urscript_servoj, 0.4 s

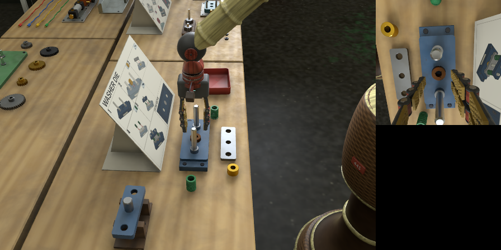R joints 22 42 11 81 0 46 91, 662 -260 96, -1 0 -100, 92 -39 -1, 54. Torso joints 255. Camera 955 633 874, -22 -74 -64, -95 31 -3
servoj([0.3909, 0.7302, 0.1967, 1.4092, -0.0033, 0.8115, 1.5862])
rq_move(151)
set_torso([0.255])

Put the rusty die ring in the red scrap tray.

servoj([0.3905, 0.7379, 0.2029, 1.4078, -0.0028, 0.7940, 1.5862])
